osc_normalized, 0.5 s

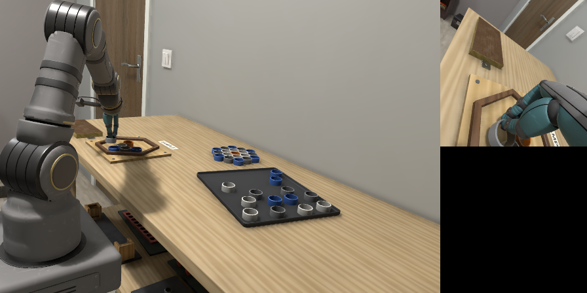R 348 413 49, 2 6 -100, 57 82 6, 0, tips 12 34 104, 18 41 105, 4 45 105. Base. Camera -71 -665 374, 60 75 -28, 79 -60 10

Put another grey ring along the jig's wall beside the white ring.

[-0.013, 0.002, -0.113, -0.035, -0.006, 0.000, 1.00, -0.002, -0.010, 0.003, -0.001, 0.006, 0.003, 0.000, 0.000, 0.000, 0.000, 0.000, 0.000]
